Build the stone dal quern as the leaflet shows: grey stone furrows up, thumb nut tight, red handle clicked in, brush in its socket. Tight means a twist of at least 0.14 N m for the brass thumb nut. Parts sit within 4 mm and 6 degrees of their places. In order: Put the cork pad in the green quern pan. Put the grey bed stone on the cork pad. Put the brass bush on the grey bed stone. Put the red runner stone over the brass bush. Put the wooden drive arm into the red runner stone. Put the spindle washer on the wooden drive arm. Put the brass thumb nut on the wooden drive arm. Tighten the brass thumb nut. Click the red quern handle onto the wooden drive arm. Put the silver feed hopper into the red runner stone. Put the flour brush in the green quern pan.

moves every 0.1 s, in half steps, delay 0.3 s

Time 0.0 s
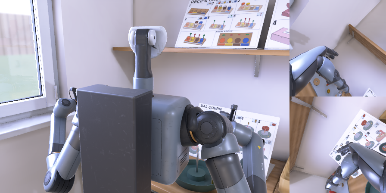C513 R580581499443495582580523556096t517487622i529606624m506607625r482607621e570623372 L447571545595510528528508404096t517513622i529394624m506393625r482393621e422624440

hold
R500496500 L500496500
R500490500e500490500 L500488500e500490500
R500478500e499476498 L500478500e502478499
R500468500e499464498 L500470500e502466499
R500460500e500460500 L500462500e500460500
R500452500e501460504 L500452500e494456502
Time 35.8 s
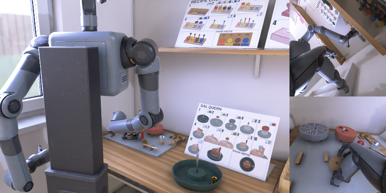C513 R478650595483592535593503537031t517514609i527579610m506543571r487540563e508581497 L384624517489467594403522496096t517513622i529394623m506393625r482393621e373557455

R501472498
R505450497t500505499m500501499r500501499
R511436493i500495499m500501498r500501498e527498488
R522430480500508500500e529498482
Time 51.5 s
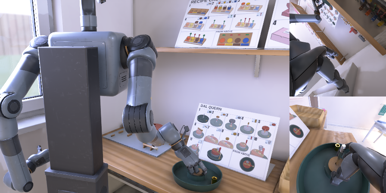C513 R560644487533591524546507412037t518511617i527583617m506545564r486543557e496561428 L384624517489467594403522496096t517513622i529394623m506393625r482393621e373557455

R455456478t501503498m500499505r500499505e474462472
R456458479m500500506r500499505e475462473
R470470483m500500506r500499505e481472481
R487488494m500500505r500499505
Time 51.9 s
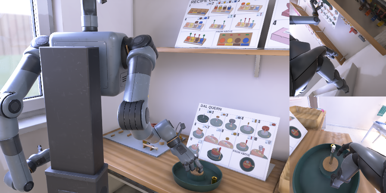C513 R552637484533592523546506411040t516507616i527583617m506544566r487542559e491555423 L384624517488467594403522496096t517513622i529394623m506393625r482393621e373557455

Rm500499504r500499504
hold
Rm500500502
Rt500499501i500503500
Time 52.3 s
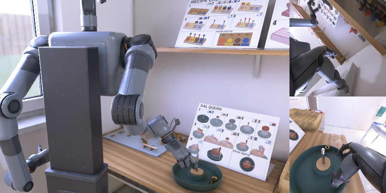C513 R548633482533592523546506411038t517509615i527583617m506544573r487541565e489551421 L384624517488467594403522496096t517513622i529394623m506393625r482393621e373557455

Rt500489504i501514500m500504512r500500506
Rt499473504i503531497m500527534r500509529
Rt500461494i503534493m500565537r497547547
Rt500467487i503530489m500578518r494575535
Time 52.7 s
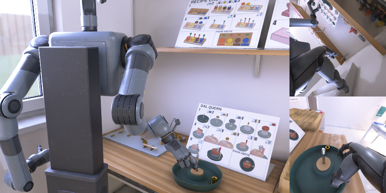C513 R548633482533592523546506411044t517506617i528588617m506544578r487540568e489551421 L384624517489467594403522496096t517513622i529394623m506393625r482393621e373557455

Ri502518492m500556500r494573509
Rm500525493
Rm500510495r498516493
Rt500494494r499510494
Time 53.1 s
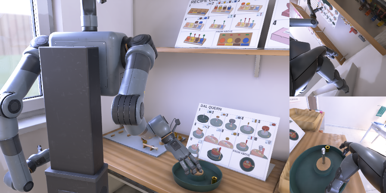C513 R548633482533592523546506411096t518476616i532627608m506621612r482609614e489551421 L384624517489467594403522496096t517513622i529394623m506393625r482393621e373557455

Rt500497497
hold
R492498518t500505503i499493506m500496504r500496504
R479496550500496500500t500505503r500496504
